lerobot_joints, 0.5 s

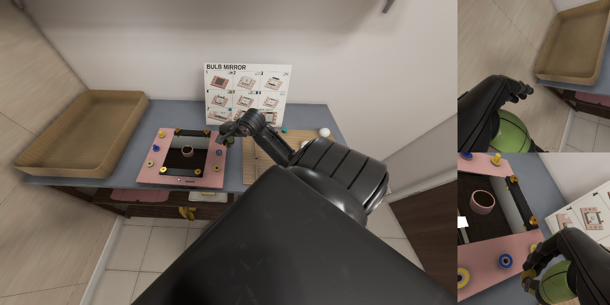R joints -9 31 12 134 25 -90 20, 368 -327 106, -1 0 -100, 99 -15 -1, 6, tips 15 35 124, 24 56 126, 6 56 125, -10 43 56, -22 42 51. L joints 114 62 -73 111 86 -97 48, 442 273 450, 0 0 -100, -100 0 0, 96, tips 15 12 123, 21 -106 124, 4 -106 125, -13 -107 122, -28 -104 102. Torso joints 461. Base. Head -44 55. Camera 73 -50 619, 41 -40 -82, -69 -72 0
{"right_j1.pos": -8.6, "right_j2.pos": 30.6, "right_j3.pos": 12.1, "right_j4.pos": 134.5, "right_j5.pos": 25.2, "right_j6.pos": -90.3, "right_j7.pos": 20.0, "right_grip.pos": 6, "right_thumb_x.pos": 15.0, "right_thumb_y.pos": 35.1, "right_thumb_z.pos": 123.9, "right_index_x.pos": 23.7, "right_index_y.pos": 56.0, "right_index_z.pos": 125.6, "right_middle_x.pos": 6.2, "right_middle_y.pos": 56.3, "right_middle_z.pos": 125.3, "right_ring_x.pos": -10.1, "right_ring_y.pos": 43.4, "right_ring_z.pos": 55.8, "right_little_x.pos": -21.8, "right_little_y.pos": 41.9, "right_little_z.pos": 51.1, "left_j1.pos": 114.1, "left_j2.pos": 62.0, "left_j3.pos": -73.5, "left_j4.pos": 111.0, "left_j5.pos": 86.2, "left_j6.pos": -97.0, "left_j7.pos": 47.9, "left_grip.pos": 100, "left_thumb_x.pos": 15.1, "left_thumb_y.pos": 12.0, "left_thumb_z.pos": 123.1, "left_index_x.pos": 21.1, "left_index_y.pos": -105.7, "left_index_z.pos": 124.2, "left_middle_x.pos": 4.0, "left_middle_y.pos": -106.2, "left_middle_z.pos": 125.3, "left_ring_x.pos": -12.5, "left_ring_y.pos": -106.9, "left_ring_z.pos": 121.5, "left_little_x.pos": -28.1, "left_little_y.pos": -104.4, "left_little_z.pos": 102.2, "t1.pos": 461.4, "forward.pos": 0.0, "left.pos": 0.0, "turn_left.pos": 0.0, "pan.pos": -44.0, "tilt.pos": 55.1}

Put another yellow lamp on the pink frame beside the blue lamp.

{"right_j1.pos": 11.4, "right_j2.pos": 20.6, "right_j3.pos": -12.3, "right_j4.pos": 123.8, "right_j5.pos": 8.8, "right_j6.pos": -95.5, "right_j7.pos": 27.2, "right_grip.pos": 0, "right_thumb_x.pos": 16.1, "right_thumb_y.pos": 51.1, "right_thumb_z.pos": 117.9, "right_index_x.pos": 21.9, "right_index_y.pos": 48.0, "right_index_z.pos": 122.7, "right_middle_x.pos": 6.0, "right_middle_y.pos": 48.8, "right_middle_z.pos": 121.7, "right_ring_x.pos": -10.3, "right_ring_y.pos": 43.7, "right_ring_z.pos": 55.5, "right_little_x.pos": -21.4, "right_little_y.pos": 41.6, "right_little_z.pos": 51.5, "left_j1.pos": 114.2, "left_j2.pos": 62.1, "left_j3.pos": -73.4, "left_j4.pos": 111.0, "left_j5.pos": 86.3, "left_j6.pos": -97.0, "left_j7.pos": 47.9, "left_grip.pos": 100, "left_thumb_x.pos": 15.1, "left_thumb_y.pos": 12.0, "left_thumb_z.pos": 123.1, "left_index_x.pos": 21.1, "left_index_y.pos": -105.7, "left_index_z.pos": 124.2, "left_middle_x.pos": 4.0, "left_middle_y.pos": -106.2, "left_middle_z.pos": 125.3, "left_ring_x.pos": -12.5, "left_ring_y.pos": -106.9, "left_ring_z.pos": 121.5, "left_little_x.pos": -28.1, "left_little_y.pos": -104.4, "left_little_z.pos": 102.2, "t1.pos": 461.4, "forward.pos": -0.1, "left.pos": 0.0, "turn_left.pos": 0.0, "pan.pos": -43.8, "tilt.pos": 55.0}
